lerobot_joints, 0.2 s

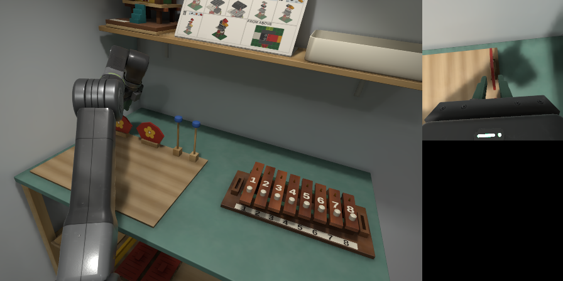R joints -33 58 21 19 87 -54, 687 431 142, 1 39 -92, 100 -2 0, 25. Torso joints 264. Base. Camera -81 -255 606, 80 30 -51, 40 -91 9
{"j1.pos": -33.2, "j2.pos": 58.1, "j3.pos": 21.2, "j4.pos": 19.4, "j5.pos": 87.0, "j6.pos": -54.5, "grip.pos": 23, "t1.pos": 264.0, "forward.pos": 0.0, "left.pos": 0.0, "turn_left.pos": 0.0}

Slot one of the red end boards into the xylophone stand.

{"j1.pos": -33.6, "j2.pos": 58.9, "j3.pos": 22.1, "j4.pos": 19.3, "j5.pos": 85.3, "j6.pos": -54.6, "grip.pos": 23, "t1.pos": 264.0, "forward.pos": 0.0, "left.pos": 0.0, "turn_left.pos": 0.0}
